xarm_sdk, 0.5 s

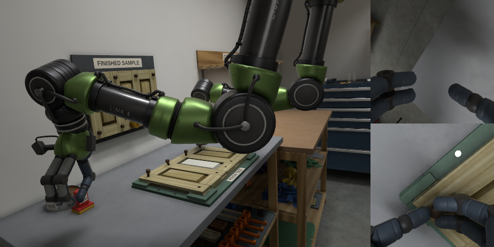R 529 -174 29, 1 -1 -100, -82 58 -1, 3, tips 0 -10 129, 12 10 129, -12 10 130. L 452 438 92, -18 33 -93, 44 -81 -38, 36, tips 0 27 129, 12 -26 130, -12 -26 131. Base. Camera 3 678 320, 56 -81 -19, -83 -55 -9
right.set_servo_cartesian([528.6, -173.7, 29.4, -179.5, -0.2, -125.2])
right.set_gripper_position(21)
right.move_thumb(0.0, -10.4, 128.5)
right.move_index(11.5, 9.8, 129.4)
right.move_middle(-11.5, 9.6, 129.7)
left.set_servo_cartesian([451.8, 438.0, 92.3, -157.8, 0.0, 28.4])
left.set_gripper_position(243)
left.move_thumb(0.0, 27.1, 129.4)
left.move_index(11.5, -26.0, 130.1)
left.move_middle(-11.5, -26.2, 131.0)
base.move(0.0, 0.0, 0.0)

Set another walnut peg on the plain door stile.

right.set_servo_cartesian([528.6, -173.5, 29.1, -179.5, -0.2, -125.2])
right.set_gripper_position(88)
right.move_thumb(0.0, -15.3, 128.8)
right.move_index(11.5, 14.5, 129.4)
right.move_middle(-11.5, 14.1, 129.8)
left.set_servo_cartesian([452.0, 438.3, 92.1, -157.9, 0.0, 28.4])
left.move_thumb(0.0, 26.9, 129.3)
left.move_index(11.5, -26.1, 130.1)
left.move_middle(-11.5, -25.8, 130.8)
base.move(0.0, 0.1, 0.0)
